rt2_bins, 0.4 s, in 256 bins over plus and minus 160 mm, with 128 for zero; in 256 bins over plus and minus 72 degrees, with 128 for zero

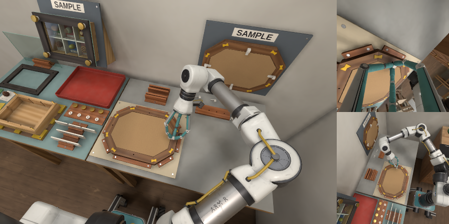R 498 -187 902, -45 11 -89, -90 -5 44, 5, tips 0 -5 197, 10 3 198, -10 4 198. Base. Camera 186 -238 1583, 53 13 -84, 25 -97 1

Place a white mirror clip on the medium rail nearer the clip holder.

0 127 128 124 128 128 128 255 128 128 128 127 129 128 128 128 128 128 128 128
